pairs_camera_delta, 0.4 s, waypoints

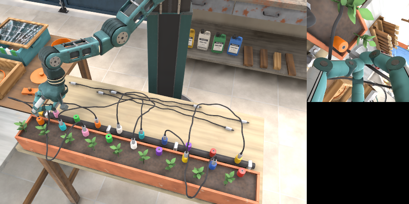R -447 32 1003, -65 67 36, -73 -40 -56, 0, tips 0 2 143, 10 6 151, -10 6 151. Base. Camera 982, 0 -63 -78

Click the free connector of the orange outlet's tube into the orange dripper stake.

position x=+1 y=+6 z=+10 rotation rx=-1.2 ry=-1.5 rz=+1.2 grip=+50 thumb thumb_x=+0 thumb_y=+22 thumb_z=-19 index index_x=-43 index_y=-25 index_z=-52 middle middle_x=+43 middle_y=-25 middle_z=-53 | base forward=+0 left=+0 turn_left=+0.0
